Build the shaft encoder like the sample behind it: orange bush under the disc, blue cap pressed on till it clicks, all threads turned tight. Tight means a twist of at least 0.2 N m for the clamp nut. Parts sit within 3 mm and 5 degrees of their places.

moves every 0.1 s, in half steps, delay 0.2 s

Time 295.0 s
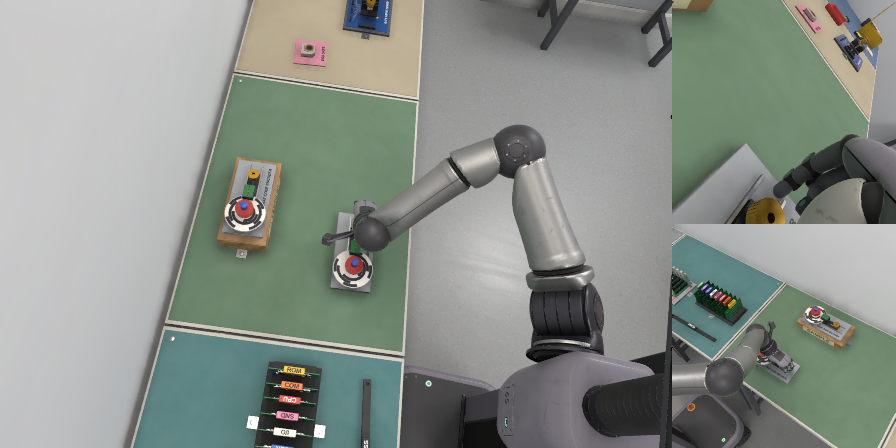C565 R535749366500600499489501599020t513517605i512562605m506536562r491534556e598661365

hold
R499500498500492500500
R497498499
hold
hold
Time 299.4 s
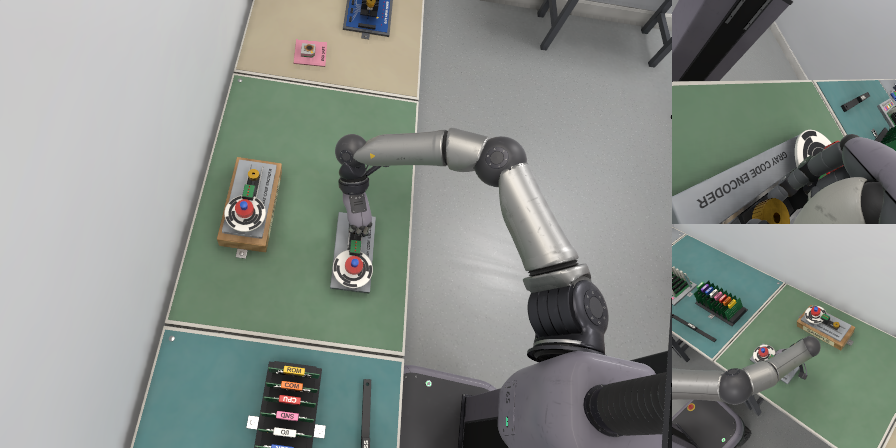C565 R536749366501600500522500403009t516524604i514554606m506537553r491536547e590674366

R493498498501462502500t500502500i500498500
R493498498501428502500t500499500i500501500
R495498498501398502500t500498500i500502500
R496500500500376500500t499497500i500503500
R499498498500366500500t499496500i500504500
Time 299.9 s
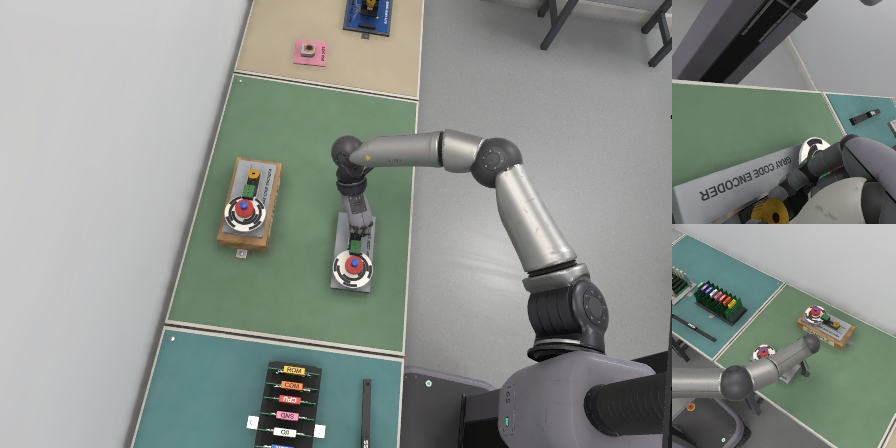C565 R536748366500600500543500410012t517522604i514556606m506537553r491536547e584674364

R500498500501364497500t498495500i500505499m500499504r500499504
R502498499501364497500t497497500m500500505
R500498500502364499500i499502500m500500505r500499505
R500496500500364500500m500500505r500499504
R499496498500364500500t499500500m500500504r500499504
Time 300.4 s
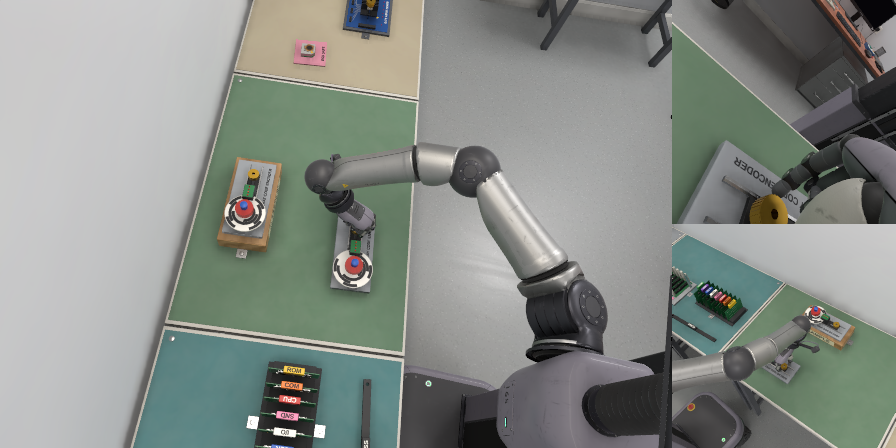C565 R535749366500600500598500479019t514517604i513562605m506537557r491535551e576671358

R499496498500364500500
R499498498502364499500
R499498498502364499500m499500501
R499498498500366500500
R500498496500366500500m500500501
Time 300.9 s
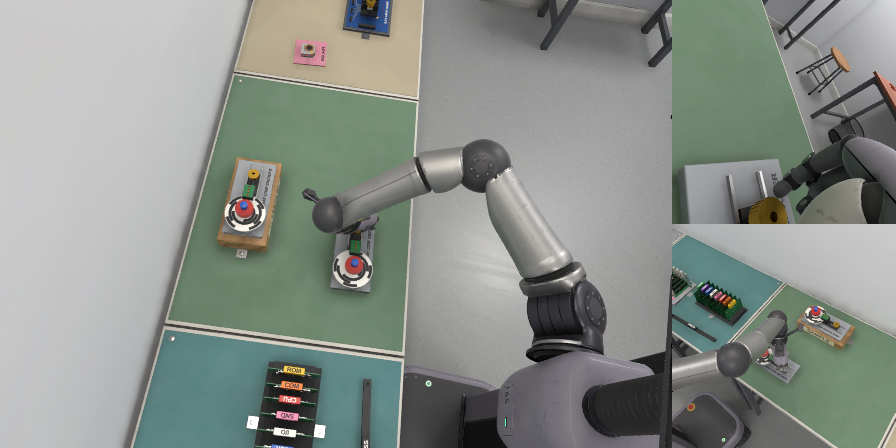C565 R535749366500600500575500566020t513517604i513562606m506537562r491534555e581664359

R500498496500366500500
R500498496502364499500
R500498496502364499500
R500498494502366499500
R497498493500378500500
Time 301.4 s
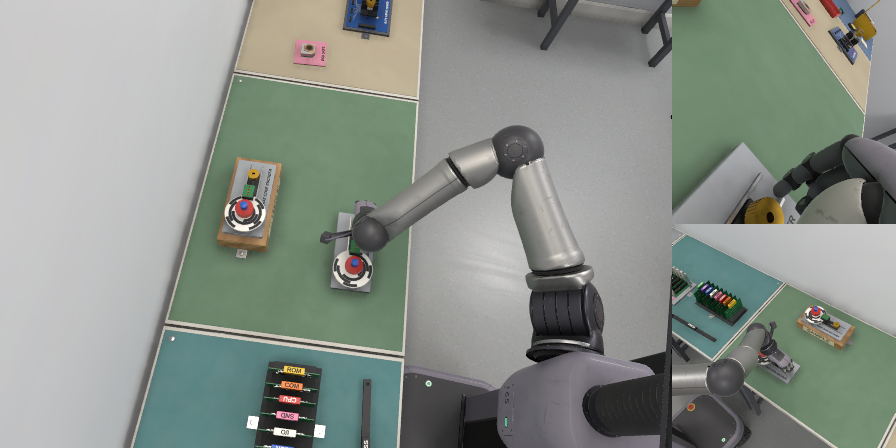C565 R535749366500600500493500600020t513517604i513562606m505537562r491534555e598662365

R497498493501396502500e575494506
R497498493501432502500e539482496
R500498496502468499500
R501500497502492499500
hold
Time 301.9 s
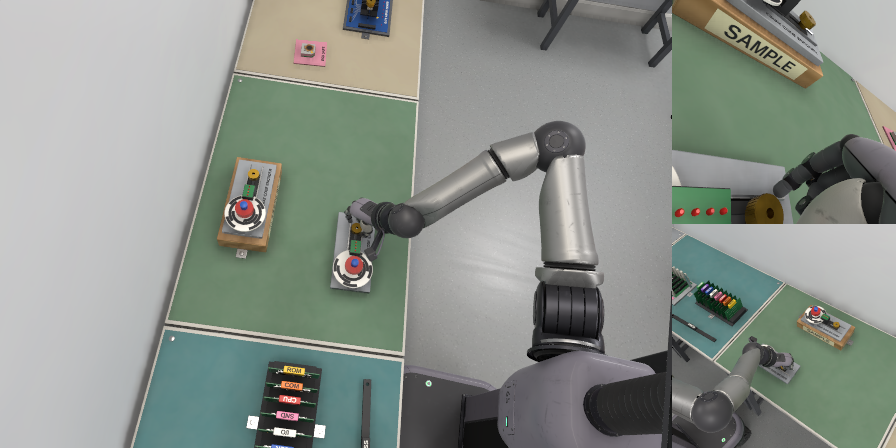C565 R535748366500600500429500571020t513517604i513562606m505537563r491534555e612662367

R500500500500502500500
hold
hold
hold
R499498498t500505500i500494500
hold
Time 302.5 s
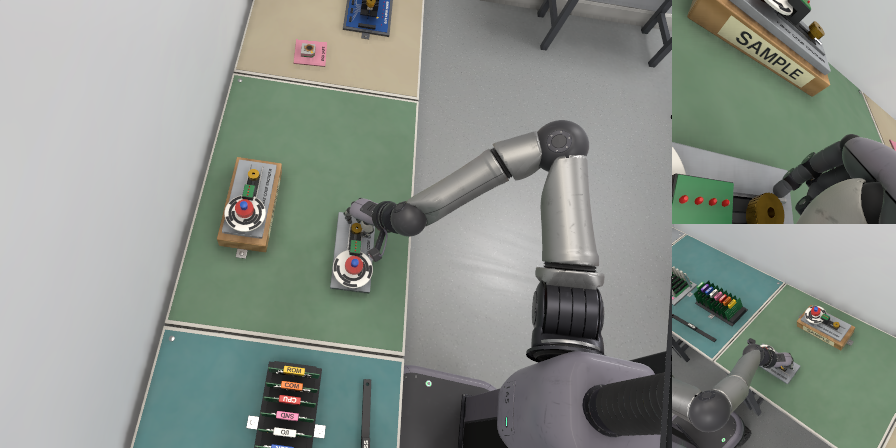C565 R535749366500600500428500570020t513517604i513562606m505537563r491534555e612662367

R499498496t500505500i500493500
Rt499500500i500493500
Ri500495500
Rt501512497i502488496m500500499r500500499
R499500498500504500500t503524492i504478490m500500497r500500498
